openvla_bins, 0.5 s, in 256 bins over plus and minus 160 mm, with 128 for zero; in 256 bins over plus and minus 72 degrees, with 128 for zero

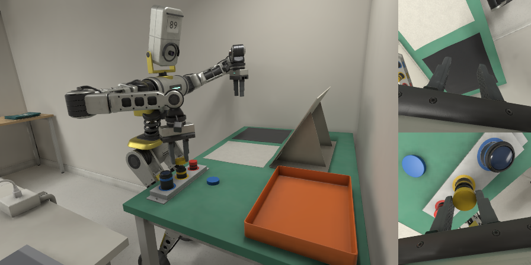R -67 92 773, 7 97 25, -92 16 -36, 37. L 206 -199 1153, 7 96 26, -34 -22 92, 45. Base. Camera 366, -7 -96 -25

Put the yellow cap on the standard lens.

130 146 134 128 128 128 63 128 128 128 128 128 128 104 128 128 128
